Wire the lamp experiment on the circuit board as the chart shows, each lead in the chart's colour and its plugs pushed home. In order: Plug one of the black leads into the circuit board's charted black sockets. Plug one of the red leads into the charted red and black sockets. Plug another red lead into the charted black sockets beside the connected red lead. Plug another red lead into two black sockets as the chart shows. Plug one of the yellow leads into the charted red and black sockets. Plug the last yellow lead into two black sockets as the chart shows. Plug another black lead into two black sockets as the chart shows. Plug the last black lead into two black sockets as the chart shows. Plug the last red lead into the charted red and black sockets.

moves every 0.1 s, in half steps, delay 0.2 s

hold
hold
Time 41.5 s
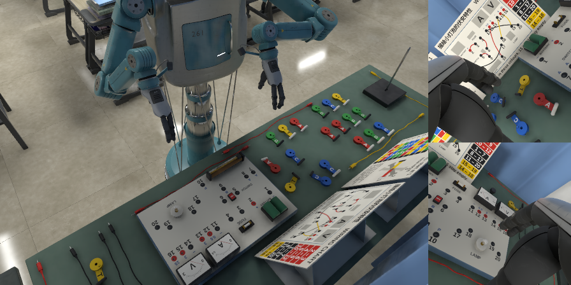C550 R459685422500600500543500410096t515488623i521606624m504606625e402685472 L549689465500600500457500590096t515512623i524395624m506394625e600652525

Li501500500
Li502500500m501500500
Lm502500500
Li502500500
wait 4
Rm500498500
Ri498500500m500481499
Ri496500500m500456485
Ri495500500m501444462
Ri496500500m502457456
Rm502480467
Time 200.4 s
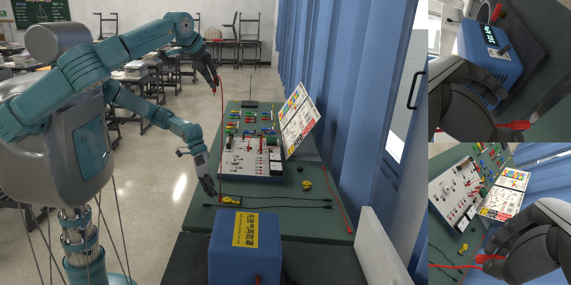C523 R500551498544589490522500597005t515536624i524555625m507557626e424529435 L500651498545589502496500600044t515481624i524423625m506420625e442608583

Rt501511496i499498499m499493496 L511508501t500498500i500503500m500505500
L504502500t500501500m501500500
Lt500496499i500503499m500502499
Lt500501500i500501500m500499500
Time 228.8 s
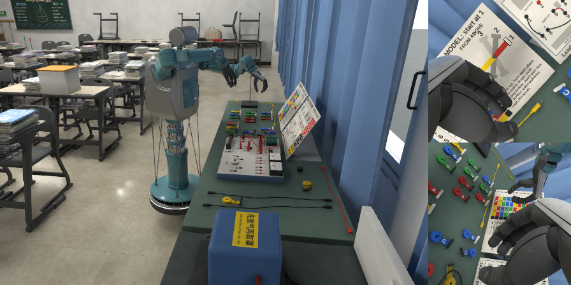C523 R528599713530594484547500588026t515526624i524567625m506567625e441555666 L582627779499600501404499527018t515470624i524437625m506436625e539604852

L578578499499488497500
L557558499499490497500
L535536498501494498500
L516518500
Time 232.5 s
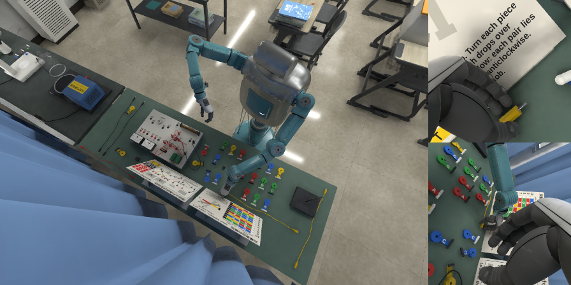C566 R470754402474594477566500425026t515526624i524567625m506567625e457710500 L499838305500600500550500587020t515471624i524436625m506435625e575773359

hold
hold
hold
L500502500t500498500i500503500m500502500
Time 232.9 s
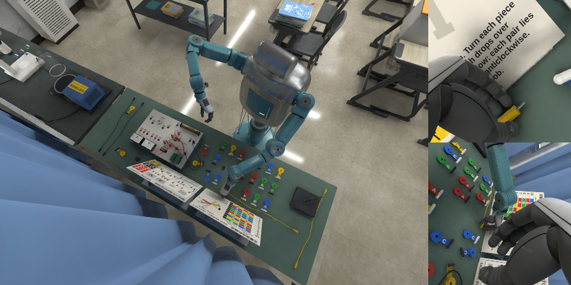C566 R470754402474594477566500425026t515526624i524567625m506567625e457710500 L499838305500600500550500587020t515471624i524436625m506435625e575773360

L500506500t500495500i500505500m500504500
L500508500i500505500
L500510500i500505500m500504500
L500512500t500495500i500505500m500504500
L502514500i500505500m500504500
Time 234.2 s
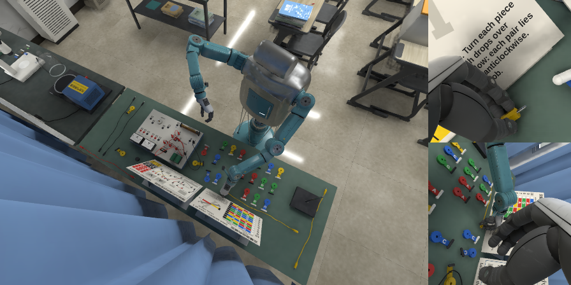C566 R471754402474594477566500425026t515526624i524567625m506567625e457710500 L499838305500600500550500587008t514467625i524444626m506442625e573773360

L504500501
L502484500
L502462500
L500434500
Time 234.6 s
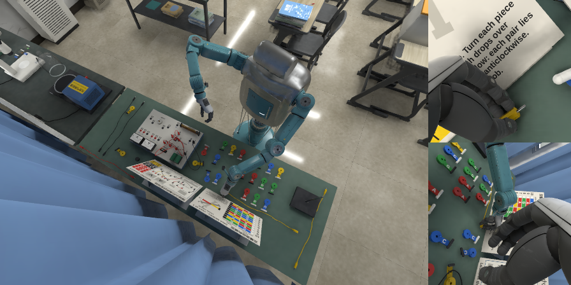C566 R470754402474594477566500425026t515526624i524567625m506567625e457710500 L499838305500600500550500587008t515466624i524444626m506443625e574773360

L500418500
L503406496500500502500e524470469
L511402493498500502500
L526398489494500503500
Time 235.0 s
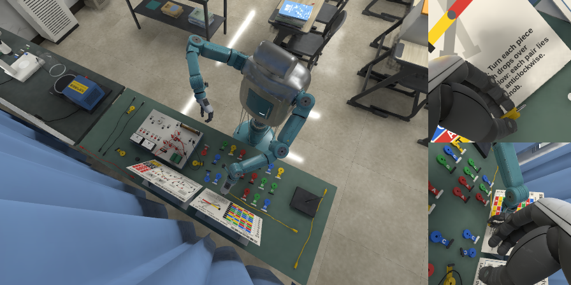C566 R470754402474594477566500425026t515526624i524567625m506567625e457710500 L499823305500600500550500587008t515466624i524444626m506442625e579771356

L537398483489500505500
L548398476487500508500
L552398473485500510500
L554398473485500508500
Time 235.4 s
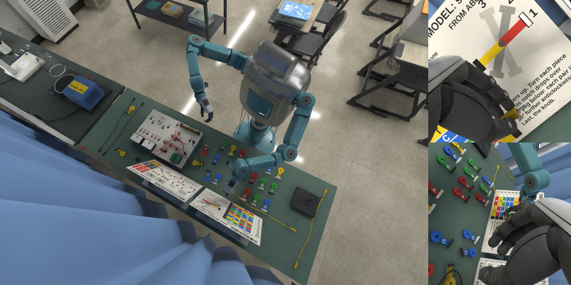C566 R470754402474594477566500425026t515526624i524567625m506567625e457710500 L505801302496600493550508587008t515466624i524444626m506442625e588766348

L554398473485500508500e558466474
L554400473485500510500
L556400471483500510500
L559402470483500508500
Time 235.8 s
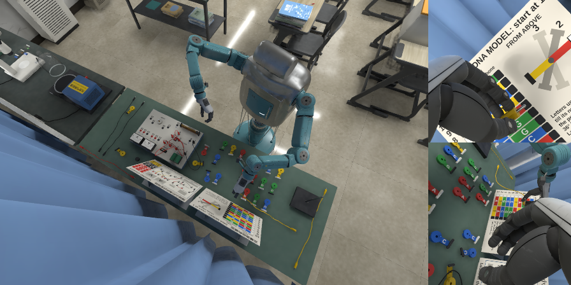C566 R470754402474594477566500425026t515526624i524567625m506567625e457710500 L517779296489598481548522585008t515466624i524444626m506442625e601760342

L563410468485500508500
L572418463485500508500
L580426458485500508500
L585432457485500510500e572476502
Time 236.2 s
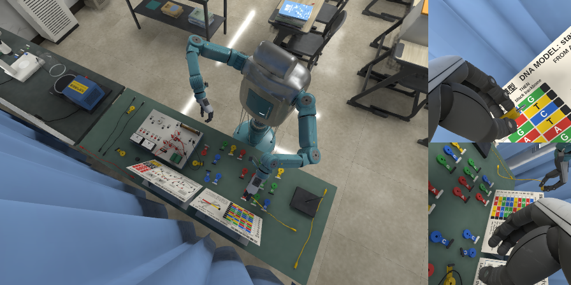C566 R470754402474594477566500425026t515526624i524567625m506567625e457710500 L530758289482593469546536581008t515466624i524444626m506442625e613754339

L585434455485500510500e574474506
L585434455485500508500
L583434457487500508500
L570434463487500508500
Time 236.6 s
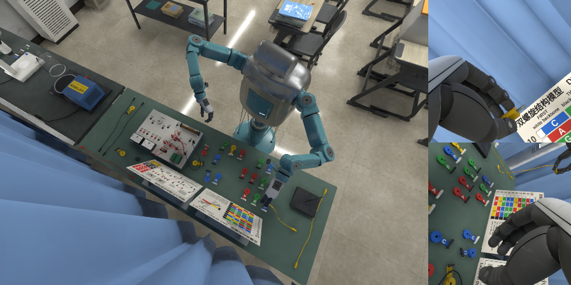C566 R470754402474594477566500425026t515526624i524567625m506567625e457710500 L548742279476588458544548576008t515466624i524444626m506442625e628749339

L552434473487498506500
L530434486489498507500
L513432496489500507500
L504430499491500505500
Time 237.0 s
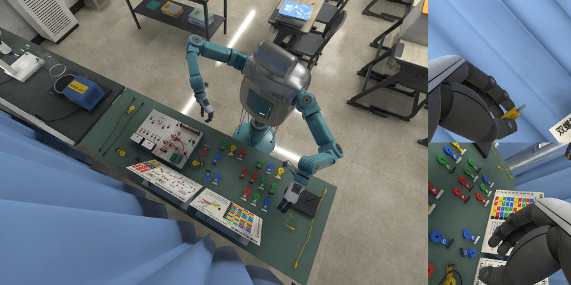C566 R470754402474594477566500425026t515526624i524567625m506567625e457710500 L562728271472582450540557571008t515466624i524444626m506442625e638745341

L502428500491500505500
L498422502491500505500
L497418506490502503500
L491426519488506500500t501490497i498506498m500504498
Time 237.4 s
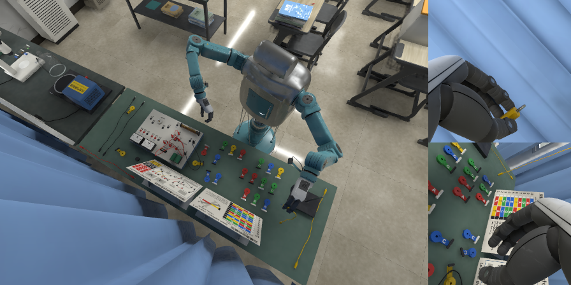C566 R470754402474594477566500425026t515526624i524567625m506567625e457710500 L563712271468577445538564567008t515466624i524444626m506442625e635741340

L482440532484514498500
L471462551481524491500e504486501
L461480567478530487500
L456490575476532485500
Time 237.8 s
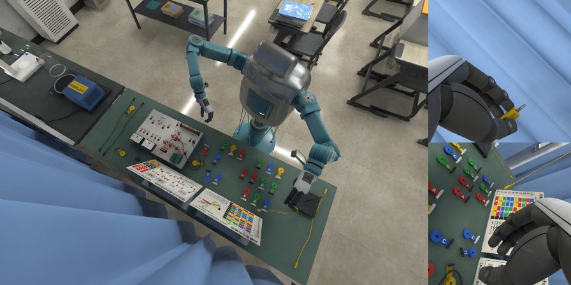C566 R470754402474594477566500425026t515526624i524567625m506567625e457710500 L559697276464571440543570557008t515466624i523444626m506443625e629735339

L455494579476534483500
L455496579478536483500
L455496579478536483500
L455496579476536483500
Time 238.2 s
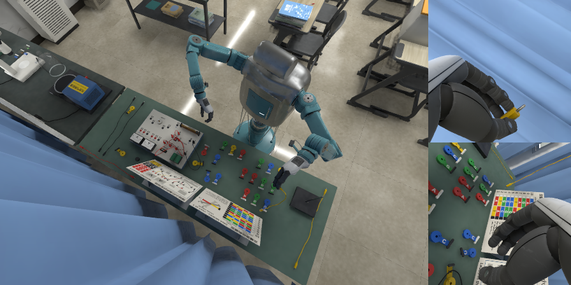C566 R470754402474594477566500425026t515526624i524567625m506567625e457710500 L550695292458565437563571531008t515466624i523444626m506443625e631735339

L455494577476536483500
L453494576478536483500
L453494578478536483500
L453496576478536483500
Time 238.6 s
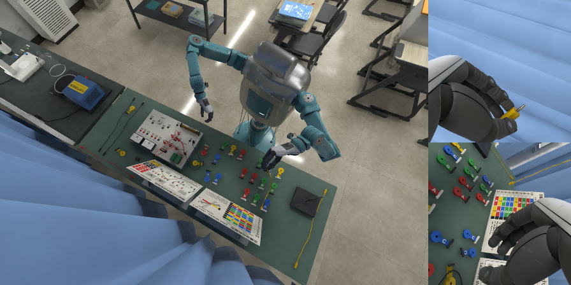C566 R470754402474594477566500425026t515526624i524567625m506567625e457710500 L539693309449560438576564500008t515466624i523444626m506443625e629735339

L455494577476536483500
L455494577476536483500e464478499
L455494577478536483500
L455494577478536485500
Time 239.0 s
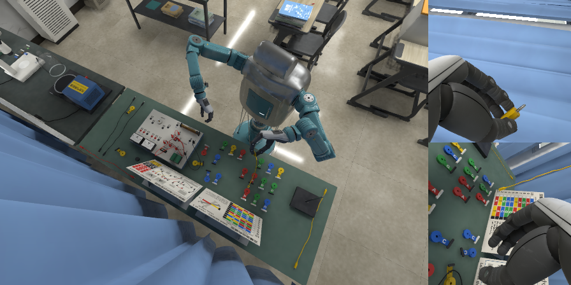C566 R470754402474594477566500425026t515526624i524567625m506567625e457710500 L529692326441557443580551468008t515466624i523444626m506443625e622732338

L453496576476536485500
L453494576476536483500
L453492576476534483500t500490498
L453492576478534483500
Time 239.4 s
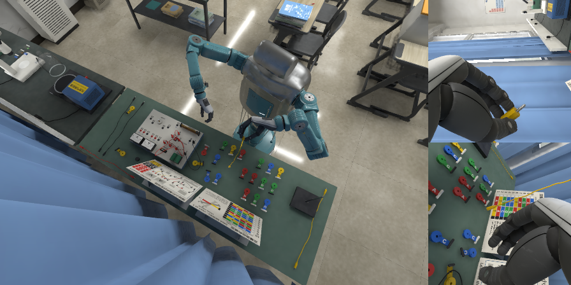C566 R470754402474594477566500425026t515526624i524567625m506567625e457710500 L519691343433555450573533440008t515466624i523444626m506443625e611727338

L454492574478536483500
L456494571478534485500
L461494565480530487500
L473496547485522490500
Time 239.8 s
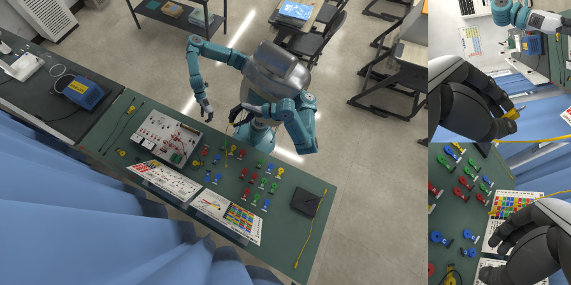C566 R470754402474594477566500425026t515526624i524567625m506567625e457710500 L508689360429556458557512419008t514466625i523444626m506443625e597719342

L484498528491512493500
L492498513496506497500
hold
L500500500
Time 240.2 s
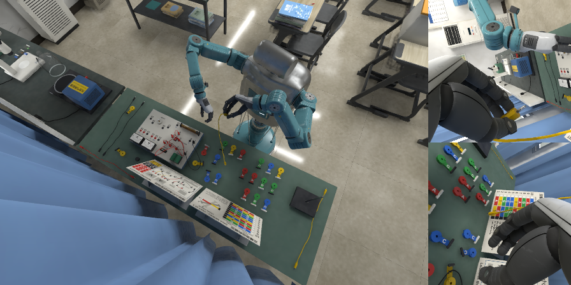C566 R470754402474594477566500425026t515526624i524567625m506567625e457710500 L503689369427558463545500411008t514466625i523444626m506442625e588714347

hold
hold
hold
R500502500 L500502498
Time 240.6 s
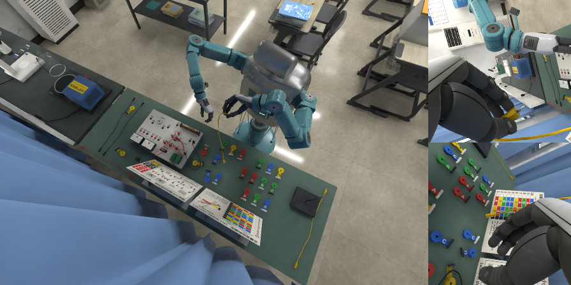C566 R470754402474594477566500425026t515526624i524567625m506567625e457710500 L503688370427557463545500411008t514466625i523444626m506442625e587713347

Re500494500 Le508494497
Re502486500 Le513490496
R500500500e502478500 L500500502e513490496
Re500478500 Le511492495
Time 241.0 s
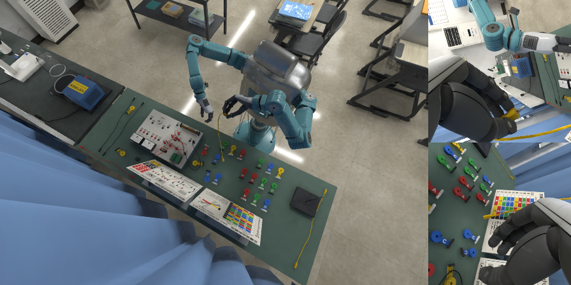C566 R470754402474594477566500425026t515526624i524567625m506567625e457709500 L503689369427557463545500411008t514466625i523444626m506442625e588713347

Re500476500 Le513490496
Re502476498 Le513490496
Re502476498 Le512490498
R500500500e502480500 L500498498e510490499
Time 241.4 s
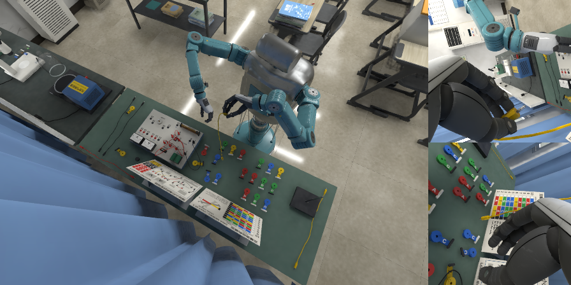C566 R470754402474594477566500425026t515526624i524567625m506567625e457704500 L503689370427557463545500411008t514466625i523444626m506442625e590711346

R500496500e500484500 Le506492499
Re500490500
L500498502
hold
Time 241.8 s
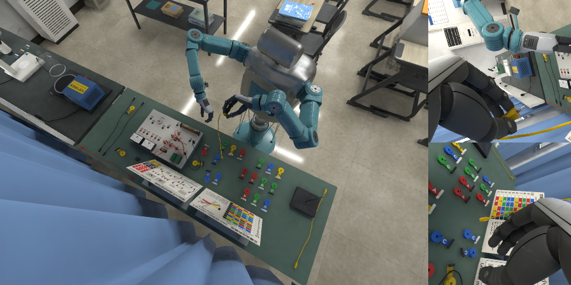C566 R470754402474594477566500425026t515526624i524567625m506567625e458700500 L503688369427557463545500411008t514466625i523444626m506442625e593709346

L500498500
hold
hold
hold
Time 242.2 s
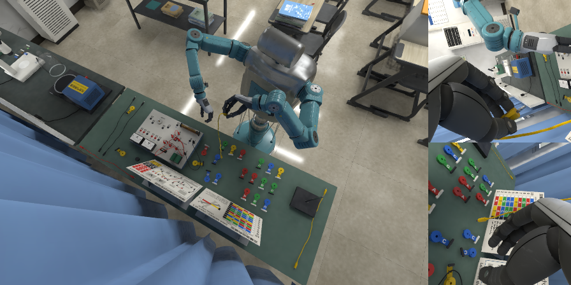C566 R470754402474594477566500425026t515526624i524567625m506567625e458699500 L503689369427557463545500411008t514466625i523444626m506442625e593709346

R500500500
B500497501
B501492501
B502487502
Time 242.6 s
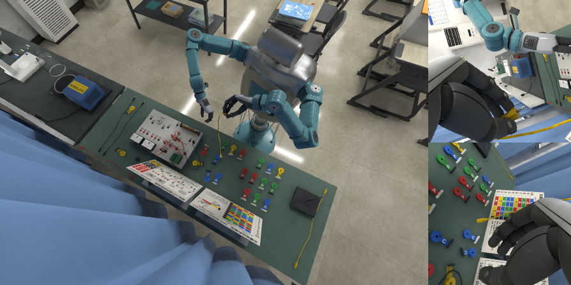C566 R470754402474594477566500425026t515526624i524567625m506567625e458699500 L503689369427557463545500411008t514466625i523444626m506442625e593709346

B503482504
B504476505
B504471505
Lt502489496i500506498 B505466506
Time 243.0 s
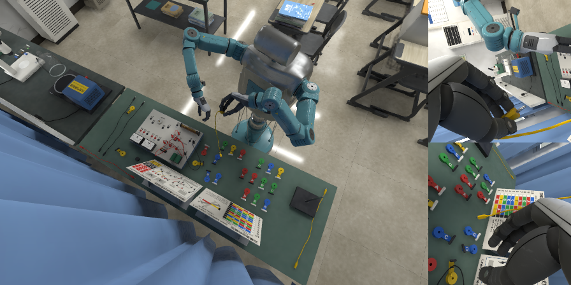C566 R465754405474594477567500426026t515526624i524567625m506567625e453699502 L498689372427557463546500411008t514466625i523444626m506442625e589709349

B506461507
B507456508
B507452509
B508449510
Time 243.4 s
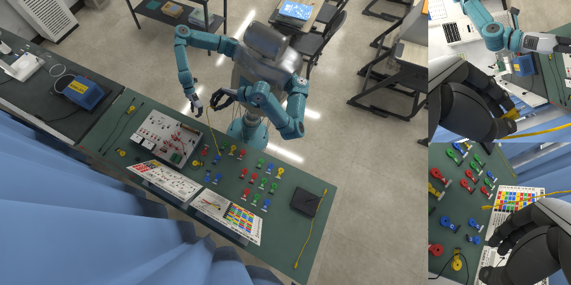C566 R453754412475594477568500427026t515526624i524567625m506567625e440699508 L487688380428557461547500412008t514466624i525444626m506442625e579709358

B508445511
B509442511
B510439512
B510436512
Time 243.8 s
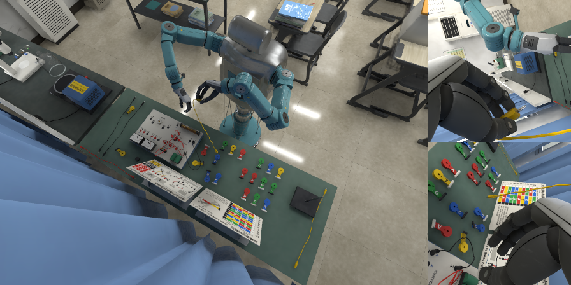C566 R435754421476594476571500429026t515526624i524567625m506567625e419699517 L469689391429557459550500413008t514466624i525444626m506442625e563709371

B510434512
B510432513
B511431513
B511430513
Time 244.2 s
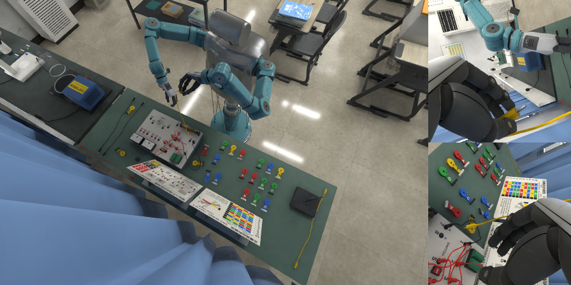C566 R412754432477594475573500432026t515526624i524567625m506567625e393699527 L448688403431557456553500415008t514466624i525444626m506442625e542709386

B511430513
B511430514
B511430513
B511431513
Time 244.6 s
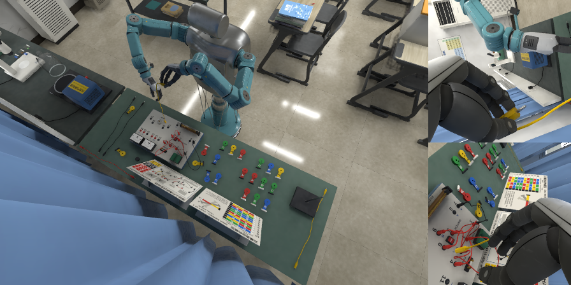C566 R387754443478594474576500435026t515526624i524567625m506567625e364699537 L424689415433557453557500418008t514466624i525444626m506442625e519709402

Lt502490497i498506498 B511432513
B510434513
B510436512
B509439511
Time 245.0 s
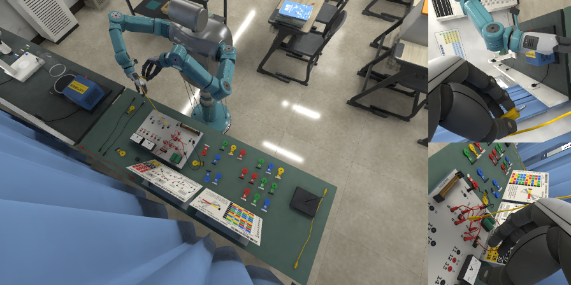C566 R362754453479594473579500438026t515526624i524567625m506567625e335699545 L399689426435557451560500420008t514466624i524444626m506442625e495709418

B509442511
B509445511
B508448510
B507453509
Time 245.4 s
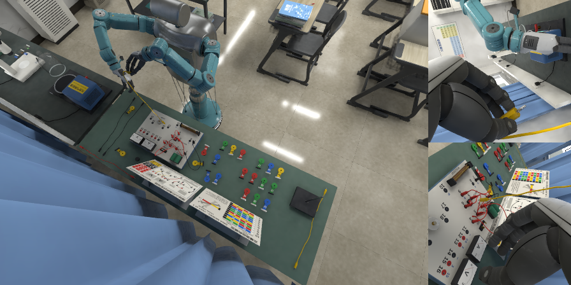C566 R340754460480594472581500441026t515526624i524567625m506567625e309699552 L378688435436557448563500422008t514466624i524444626m506442625e474709430

B506457508
B506461507
B505466506
B504471505
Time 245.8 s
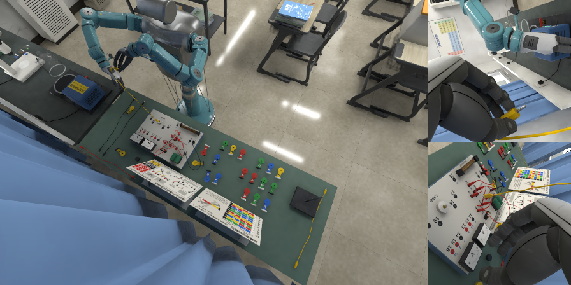C566 R322754465481594472583500444026t515526624i524567625m506567625e288699556 L362688442438557447565500424008t514466624i524444626m506442625e457709440

B504476505
B503482504
B502487502
B501492501
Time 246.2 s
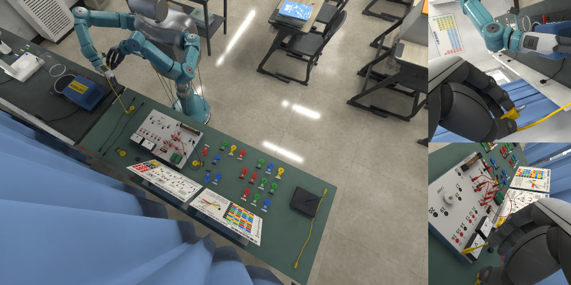C566 R312754468481594471584500445026t515526624i524567625m506567625e276699559 L352688445439557446566500425008t514466624i524444626m506442625e446709445

hold
hold
hold
hold
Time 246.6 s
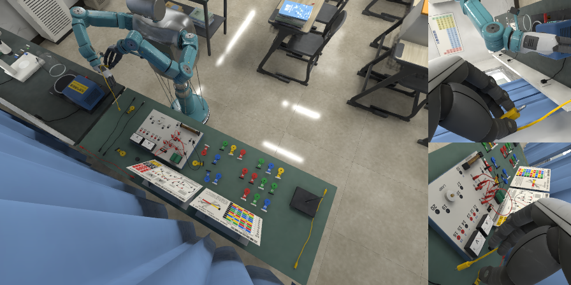C566 R310754469481594471584500445026t515526624i524567625m506567625e272699560 L349688446439557445567500425008t514466624i524444626m506442625e443709447

hold
hold
hold
hold
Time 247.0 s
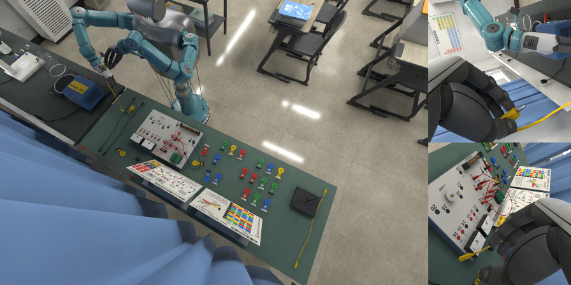C566 R310754469481594471584500445026t515526624i524567625m506567625e272699559 L350688446439557445567500425008t514466624i524444626m506442625e443709446

hold
hold
R513506496500502500500t500499500i500501500m500501500 L500504502
R528516490498506502500 L497510504
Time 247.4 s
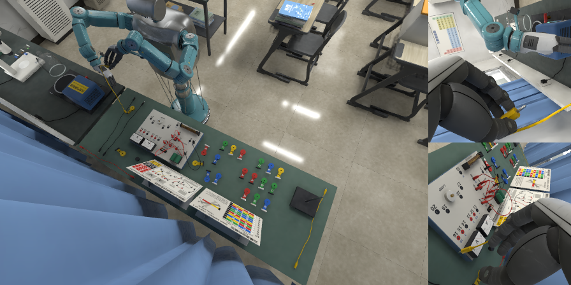C566 R310754469481594471584500445026t515526624i524567625m506567625e272699559 L350689446439557445567500425008t514466624i524444626m506442625e443709446

R551530479495510503500 L495518503
R575540470493514505500 L495524507
R589550466493516507500e546474417 L495528507
R595552466493516507500e545502409 L495526507
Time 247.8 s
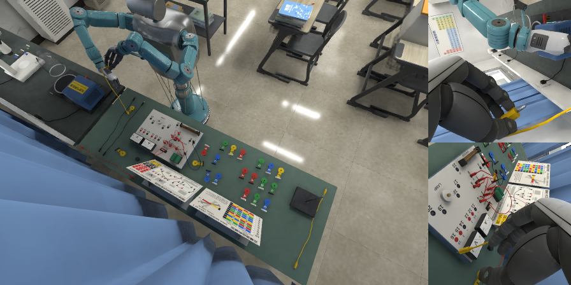C566 R318759465478593471580500440028t515526624i524568625m506568625e274697555 L349691447439557445567500425008t514466624i524444626m506442625e443710446

R595552466493516505500 L495520505
R587546467492516503500 L497514504
R566534475492512503500 L500508502
R543520484
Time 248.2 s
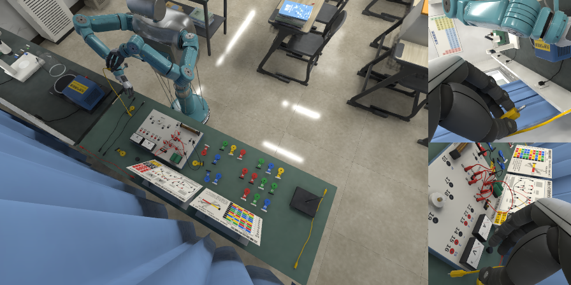C566 R338770458470591470573501431028t515525624i524568625m506568625e284696536 L348696448439557445567500425008t514466624i524444626m506442625e443713446

R519510493498504502500
R505504497498502500500
hold
hold
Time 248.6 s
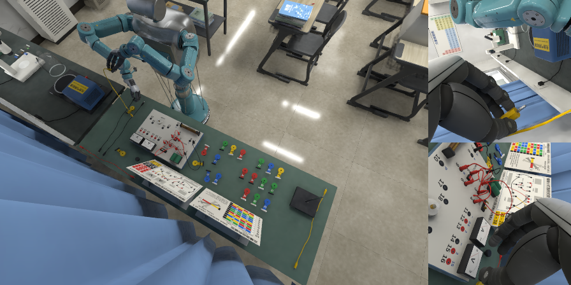C566 R345774455467589469569500428028t515525624i524568625m506568625e290702526 L348697448439557445567500426008t514466624i524444626m506442625e444714446

hold
hold
hold
hold
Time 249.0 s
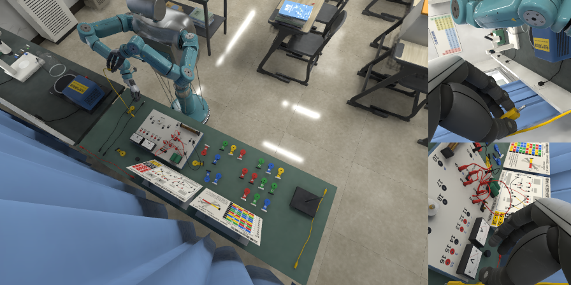C566 R345774455468589468569500428028t515525624i524568625m506568625e289703526 L348697448439557445567500425008t514466624i524444626m506442625e444714446

hold
hold
hold
hold
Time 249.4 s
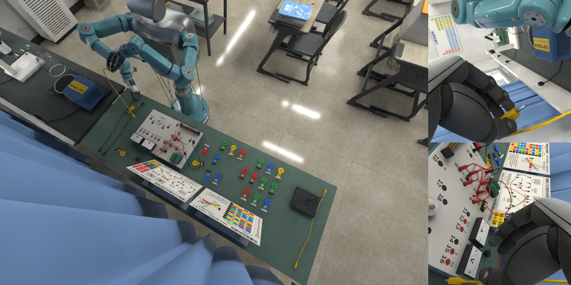C566 R345774455468589468569500428028t515525624i524568625m506568625e289703526 L348697448439557445567500425008t514466624i524444626m506442625e444714446

hold
hold
hold
hold
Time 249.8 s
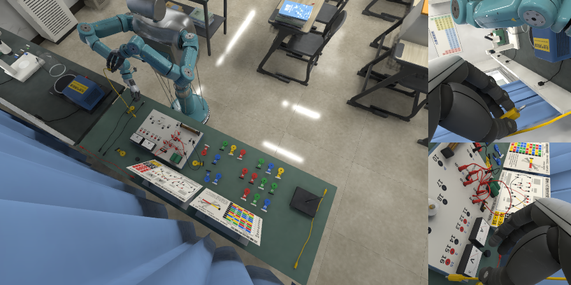C566 R345774455467589468569500428028t515525624i524568625m506568625e289703526 L348697448439557445567500425008t514466624i524444626m506442625e444714446

hold
hold
hold
hold
